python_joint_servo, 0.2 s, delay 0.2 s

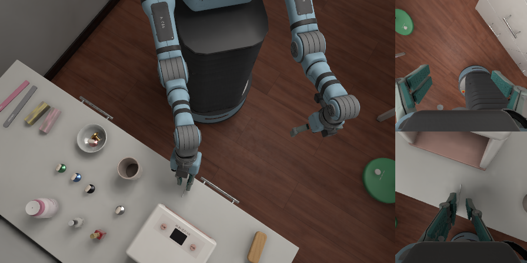R joints 64 -1 51 -9 -92 24, 634 -237 34, 39 -14 -91, -42 -91 -4, 20. L joints 69 0 46 0 -115 0, 552 212 37, 0 0 -100, 0 -100 0, 120. Torso joints 205. Camera 730 -217 1007, -25 5 -97, 20 98 0
right.servo_j([1.111, -0.015, 0.894, -0.151, -1.598, 0.415])
right.gripper.move(0.020)
left.servo_j([1.199, 0.000, 0.804, 0.001, -2.004, 0.002])
left.gripper.move(0.120)
torso.move(0.205)

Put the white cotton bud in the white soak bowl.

right.servo_j([1.224, 0.021, 0.686, 0.001, -1.613, 0.577])
left.servo_j([1.199, 0.000, 0.805, 0.001, -2.004, 0.002])
